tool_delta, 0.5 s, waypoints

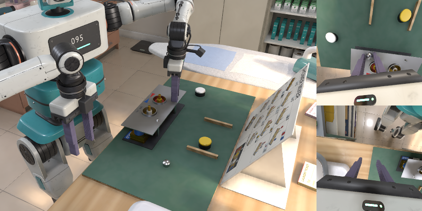R -208 589 658, 0 100 0, 44 0 90, 56. L 66 665 1015, 0 100 0, -17 0 -99, 31. Base. Camera 762, 0 57 82, 100 0 0

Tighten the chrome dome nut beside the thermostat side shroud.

R500500500 L500500500500500368500 B500500500
